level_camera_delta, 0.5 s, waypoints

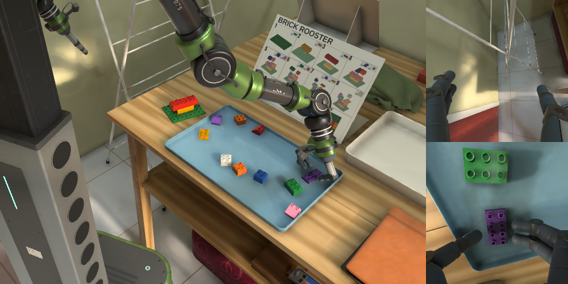R 333 934 922, -3 100 4, -58 -5 82, 41, tips 0 -30 129, 12 29 130, -12 29 131. L -465 757 1407, 15 74 65, 57 47 -67, 126, tips 0 75 145, 12 -74 147, -12 -74 147. Base. Camera 951, 2 66 75, 100 -4 0

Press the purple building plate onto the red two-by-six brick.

R501511500500500500501t500500501i500500500m500500500 L500500500 B500500500
